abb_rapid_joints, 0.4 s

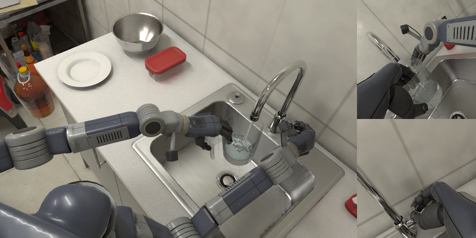R joints 69 45 -18 65 40 -39 42, 526 -720 1039, 89 5 -44, 11 -99 10, 5, tips 14 39 124, 21 58 125, 2 61 126, -13 53 122, -28 55 110. L joints -49 78 -52 23 65 -28 -17, 425 -481 1043, 14 -45 -88, -21 85 -47, 44, tips 16 -15 124, 21 -78 125, 4 -71 126, -12 -73 122, -27 -83 109. Torso joints 602. Camera -86 -378 1783, 62 2 -78, 9 -99 4
T_ROB_R: MoveAbsJ [69.1,45.0,-17.5,65.0,39.5,-38.7,42.1], vmax, fine, tool0;
T_ROB_R: g_MoveTo 5.5;
T_ROB_R: Set_thumb [14.2,39.1,123.9];
T_ROB_R: Set_index [21.3,58.0,125.4];
T_ROB_R: Set_middle [2.2,61.1,125.8];
T_ROB_R: Set_ring [-12.5,52.7,122.0];
T_ROB_R: Set_little [-28.0,54.7,109.5];
T_ROB_L: MoveAbsJ [-49.4,77.9,-51.6,23.0,64.7,-28.0,-17.5], vmax, fine, tool0;
T_ROB_L: g_MoveTo 44.0;
T_ROB_L: Set_thumb [15.9,-15.3,124.3];
T_ROB_L: Set_index [20.8,-77.6,125.4];
T_ROB_L: Set_middle [4.5,-70.9,125.6];
T_ROB_L: Set_ring [-11.8,-72.9,121.7];
T_ROB_L: Set_little [-27.0,-83.1,109.1];
Set_torso [602.1];

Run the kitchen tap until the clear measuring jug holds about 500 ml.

T_ROB_R: MoveAbsJ [69.2,44.9,-17.5,65.3,39.6,-39.6,42.3], vmax, fine, tool0;
T_ROB_R: g_MoveTo 0.0;
T_ROB_R: Set_thumb [22.3,60.3,114.8];
T_ROB_R: Set_index [20.0,46.0,121.0];
T_ROB_R: Set_middle [4.2,45.6,118.2];
T_ROB_R: Set_ring [-12.5,52.6,122.0];
T_ROB_R: Set_little [-27.9,54.7,109.5];
T_ROB_L: MoveAbsJ [-49.0,77.6,-51.8,24.0,64.2,-27.6,-16.9], vmax, fine, tool0;
T_ROB_L: g_MoveTo 29.0;
T_ROB_L: Set_thumb [17.7,-62.4,105.6];
T_ROB_L: Set_index [21.3,-57.7,121.9];
T_ROB_L: Set_middle [4.9,-52.3,118.6];
T_ROB_L: Set_ring [-11.6,-66.8,120.5];
T_ROB_L: Set_little [-28.0,-80.1,110.1];
